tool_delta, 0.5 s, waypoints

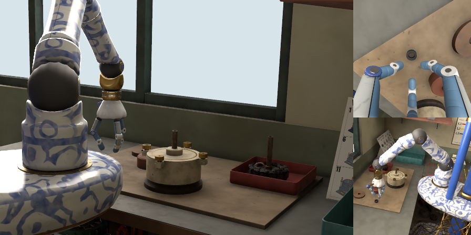R -193 403 1604, 1 100 -1, 100 -1 0, 43, tips 0 -29 146, 26 14 146, -25 15 146. Base. Camera 473, 1 19 98, 100 -3 0

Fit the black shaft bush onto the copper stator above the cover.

R516488519500501483499t500500500i501501500m500500500 B500500500
